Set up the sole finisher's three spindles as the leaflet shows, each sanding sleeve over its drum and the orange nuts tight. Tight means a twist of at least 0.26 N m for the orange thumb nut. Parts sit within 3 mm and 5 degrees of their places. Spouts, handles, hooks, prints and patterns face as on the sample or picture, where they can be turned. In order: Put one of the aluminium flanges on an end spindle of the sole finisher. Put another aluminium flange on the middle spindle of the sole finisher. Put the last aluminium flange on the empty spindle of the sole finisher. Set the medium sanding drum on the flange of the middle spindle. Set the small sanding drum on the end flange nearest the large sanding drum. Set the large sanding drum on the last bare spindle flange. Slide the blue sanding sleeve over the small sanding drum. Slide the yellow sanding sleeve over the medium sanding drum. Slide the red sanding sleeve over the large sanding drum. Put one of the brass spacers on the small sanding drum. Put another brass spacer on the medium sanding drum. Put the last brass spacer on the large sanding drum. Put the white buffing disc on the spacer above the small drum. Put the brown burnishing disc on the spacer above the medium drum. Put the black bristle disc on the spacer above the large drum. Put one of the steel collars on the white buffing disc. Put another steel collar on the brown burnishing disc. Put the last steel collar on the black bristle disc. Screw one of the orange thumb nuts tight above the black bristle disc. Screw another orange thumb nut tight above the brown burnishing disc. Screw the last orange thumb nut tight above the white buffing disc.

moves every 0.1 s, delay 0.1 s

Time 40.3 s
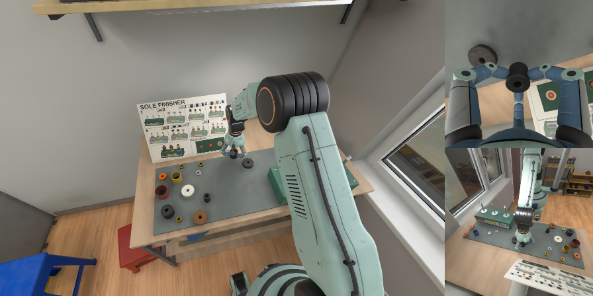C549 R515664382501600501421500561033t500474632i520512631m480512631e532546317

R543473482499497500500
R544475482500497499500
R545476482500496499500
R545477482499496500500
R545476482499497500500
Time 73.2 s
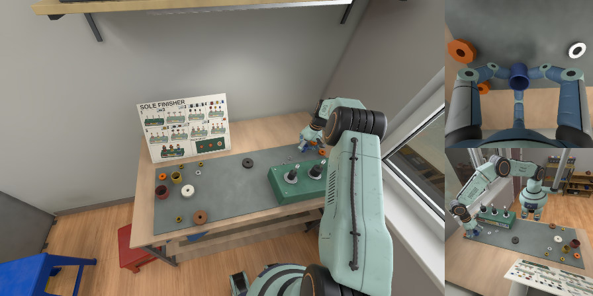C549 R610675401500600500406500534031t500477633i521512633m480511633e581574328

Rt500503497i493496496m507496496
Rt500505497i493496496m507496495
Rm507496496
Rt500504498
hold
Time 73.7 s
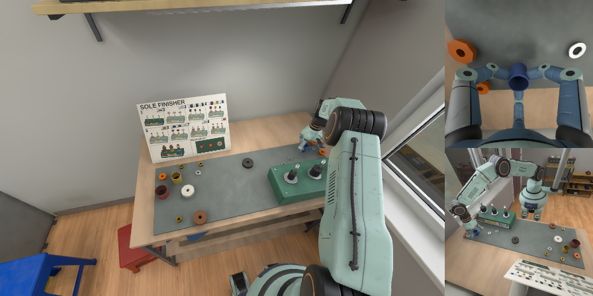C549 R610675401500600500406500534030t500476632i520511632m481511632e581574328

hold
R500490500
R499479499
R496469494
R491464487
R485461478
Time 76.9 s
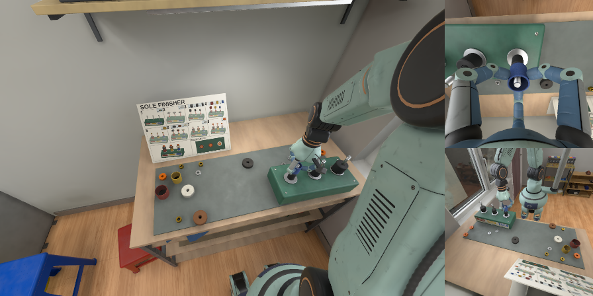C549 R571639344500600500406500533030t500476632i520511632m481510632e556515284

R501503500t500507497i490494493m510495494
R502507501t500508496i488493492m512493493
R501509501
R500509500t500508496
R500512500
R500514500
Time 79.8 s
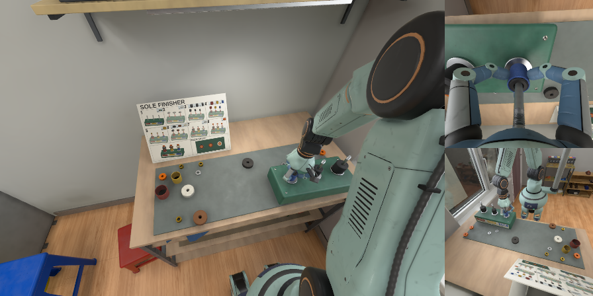C549 R572653344500600500406500533033t500475631i522511630m479511631e558521293

Rt500498500
Rt500499500i501502501m497502501
Rt500499501i502502502
R500499500m497502501
R500491501t500499501m498501501
R500481501i501501501m499501501
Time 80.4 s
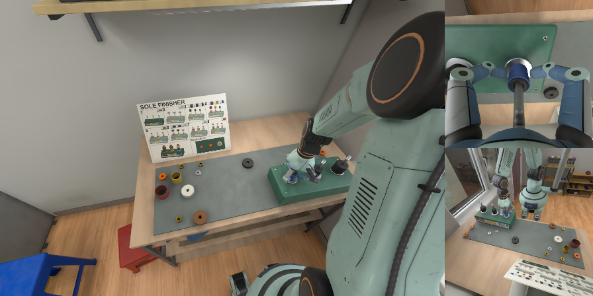C549 R572653344500600500406500533042t500471632i525514632m475514632e558521293

R500471500
R498463500t500497502i505503504m496503504
R492458501500501500500t500496503
R483457502500502500500
R468469503499502500500t500498501m498501501
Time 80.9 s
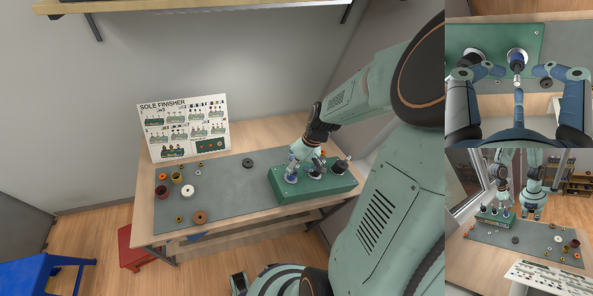C549 R570636344500600500406500534050t500468634i529516635m472516635e555514282

R455481504499502500500
R450493504500502500500
R448500504500502501500
R448505504500502501500
R449507505500502501500
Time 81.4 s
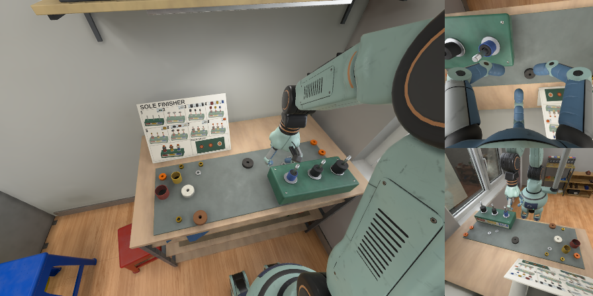C549 R548626346501600500407501537053t500466635i530517636m470517636e548512276

R449510505500502501500
R449513504500502501500
R449515504500502501500
R450515504500502501500
R450514505500502501500
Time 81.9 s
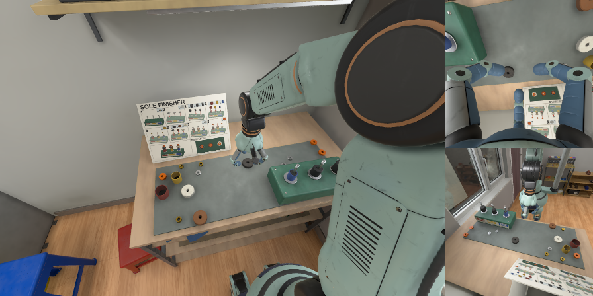C549 R520632348501600500409501541053t500466635i530517636m470517636e540516283

R450514505500502501500
R449515504500502501500
R450515504500502501500
R450515504500502500500
R450515505500502500500
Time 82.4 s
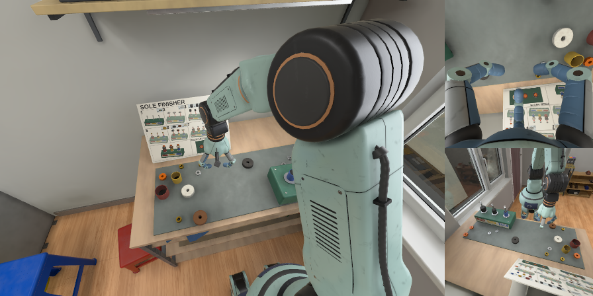C549 R492640350500600500411501545053t500466635i530517636m470517636e527523292

R450515504500502501500
R450514504501502501500
R450514504501502501500
R450515505500502501500
R451519505500502501500
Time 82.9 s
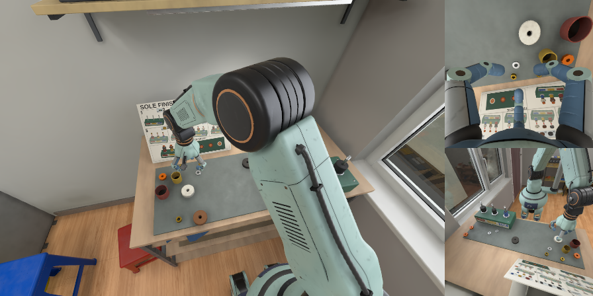C549 R465648352501600500412501548053t500466635i530517636m470517636e511536298

R457524504500502501500
R472528502501502501500
R485530501501502501500
R496525501
R500518501
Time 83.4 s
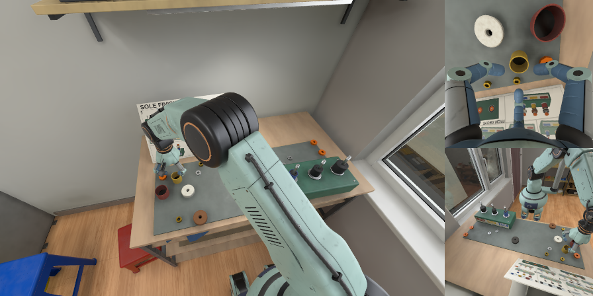C549 R446661354500600500414500552053t500466635i530517636m470517636e498551303

R501510500
hold
hold
hold
hold
R500505501
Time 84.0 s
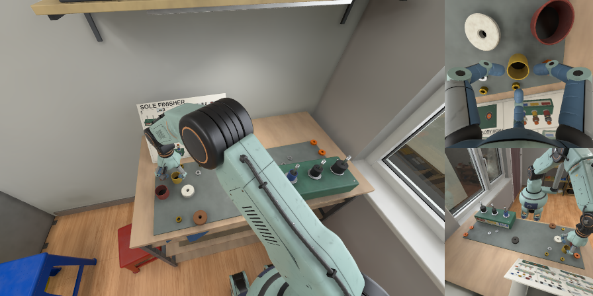C549 R445666354500600500415500552053t500466635i530517636m470517636e497554304

R501511501
R501516500
R500518500t500501499i498499497m502499497
R500515500t500503498i498499499m502499499
R500510500t500505497i495497498m505497498
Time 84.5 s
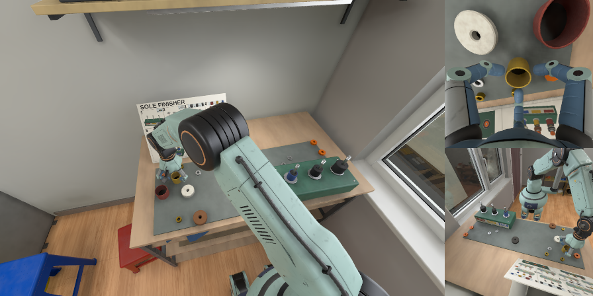C549 R446673354500600500414500552051t500467635i529517635m471517635e496557306

R501506500t500501500i499499500m501499500
R500502500t500502500i496498498m504498498
Rt500503500i494497498m506497498
Rt500502499i498499499m502499499
Rt500499500i498499500m505497500
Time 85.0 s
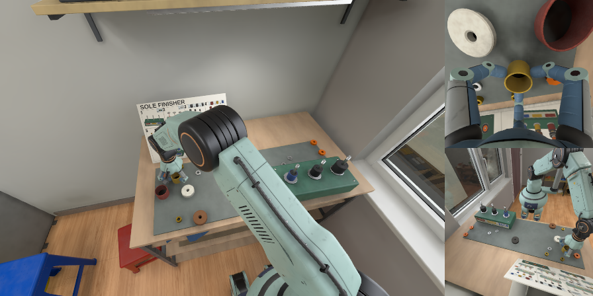C549 R446675354500600500414500552041t500471633i524514633m476514633e495559306

Ri497498499m502499499
Rt500501499i494496497m505497497
hold
Rt500503499i494497497m505498497
Rt500504499m505498498
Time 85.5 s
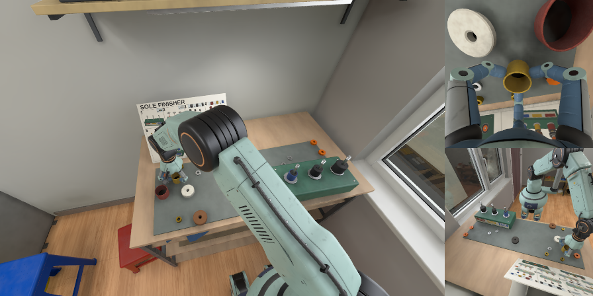C549 R446675354500600500414500552040t500470633i524513633m477513632e495559306

Rt500504498i493497496m506497497
Rt500502499i495498498m503498499
R500498500
R500491500i496498498
R502481500t500503499m504498498
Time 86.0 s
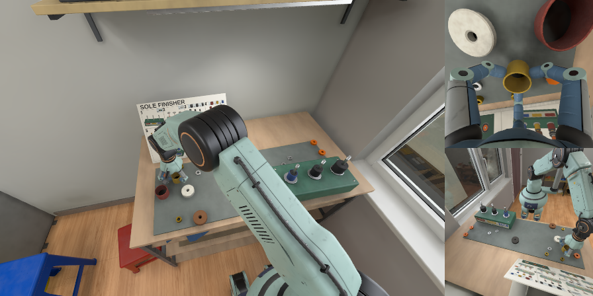C549 R446674354500600500415500552040t500470633i523513632m477512632e496559306

R510472499i495497498m505498498
R519467499t500504498i494497497m506497497
R533468499500499499500
R543472499
R548475498499499500500i494496497
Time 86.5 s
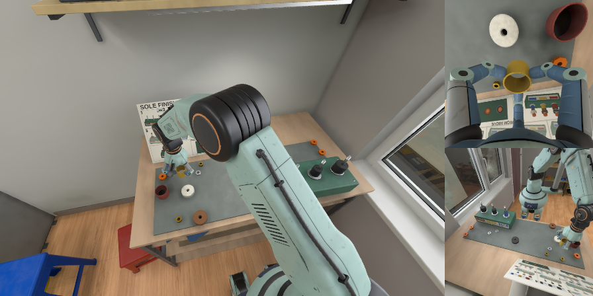C549 R456659354500600501414500551039t500470632i523513632m477512632e503546303

R550477498499498500500
R551478498t500504499
R550478498
R549478498500499499500
R550478498
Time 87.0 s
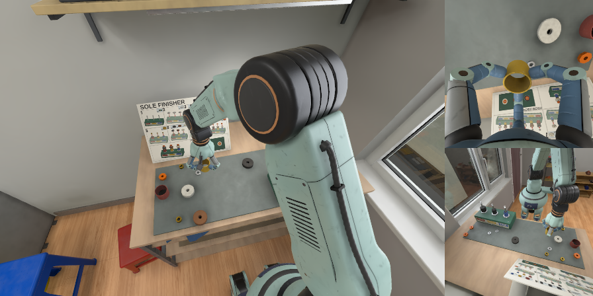C549 R483646353499600500413499549039t500470633i523512632m477512632e520530297

R550478498499499499500
R550478499499499500500
R550478499500498500500
R551478498
R549479498500499499500
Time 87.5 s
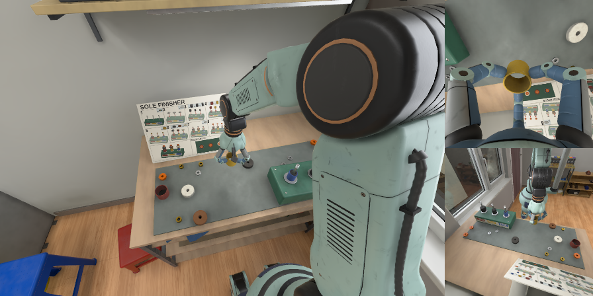C549 R511634352499600500412499547039t500470633i523512632m477512632e535519288

R549478498
R550478498499499499500
R550479499
R550478499500499499500
R550478499500498499500
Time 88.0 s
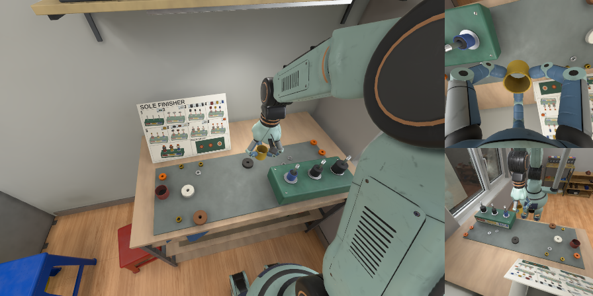C549 R538622351499600500411499546039t500470633i523512632m477512632e546513279

R551480499
R551483499500499499500
R553487499500499499500
R554492498500499499500
R554497499500499499500
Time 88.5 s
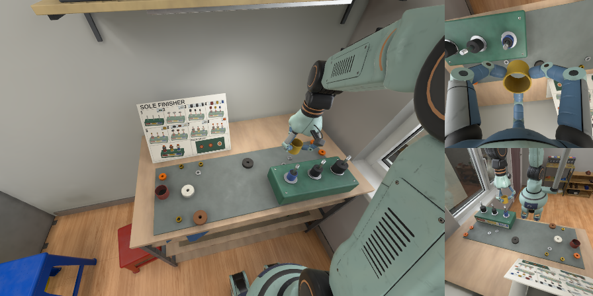C549 R566613350499600500410499543039t500470633i523512632m477512632e552511274

R555500499500499499500
R553506499500499499500
R550515498500499499500
R538530499500499499500t500504498i495496497m505496498
R523542500500499499500
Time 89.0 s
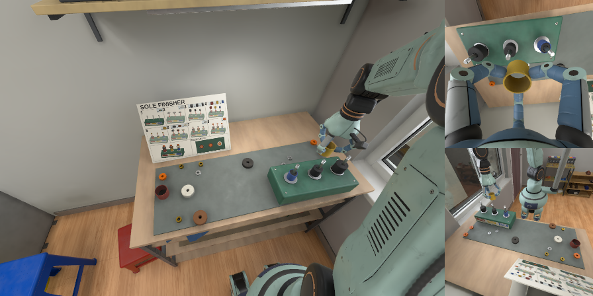C549 R595617349499600500409499541039t500470633i523512632m477512632e560514279

R510545500500499499500
R503538500500499499500
R499527500
R499517500
R500511500
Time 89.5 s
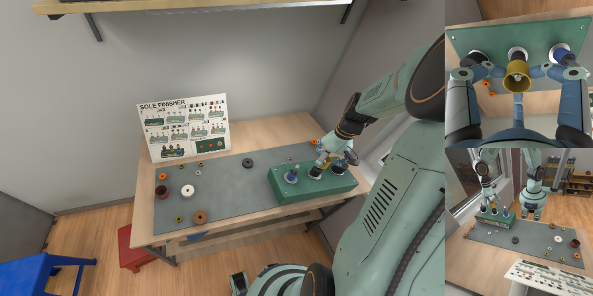C549 R599636349500600500408500540039t500470633i524512632m477512632e566519289

R500506500
hold
hold
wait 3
R500503500t500508496i491494495m508495495
R500507500t500510495i489493494m511493494
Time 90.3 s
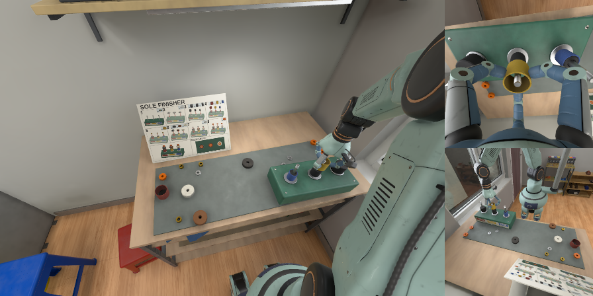C549 R599639349500600500408500540039t500470633i524512632m477512632e567520290

R500509500
R500509500i489493494
R500511500t500508497i491494496m508495496
R500514500t500506498i493495497m506496497
R500518500t500507497i491494496m507495496
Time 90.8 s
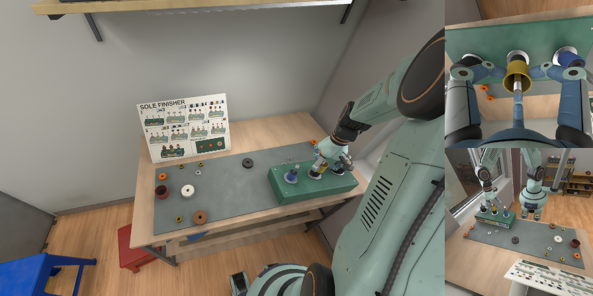C549 R599643349500600500408500540038t500470632i523512632m478511631e568522293

R500521499t500508497i490493495m509494496
R500519499t500509496i488492494m510493495
R500517499
R500513500
R500510500
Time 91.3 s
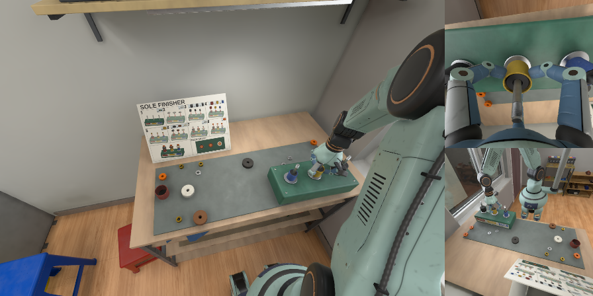C549 R599652349500600500408500540038t500471632i523512632m478512631e570526297

R500507500
hold
hold
R500508499t500508498i487494493m512495494
R500509500
R500509500
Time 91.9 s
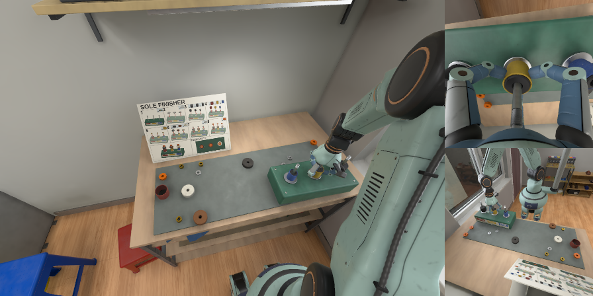C549 R599653350501600500408501540038t500470631i523512631m478512630e570526298

Rt500506499i490495496m509496497
R499504500t500502499i496498499m503498499
R499500499t500499500i500500501m499500501
R500499499t500497501i502501500m497501500
Rt500495504i504502502m496502502
Rt500495505i506504505m493505505
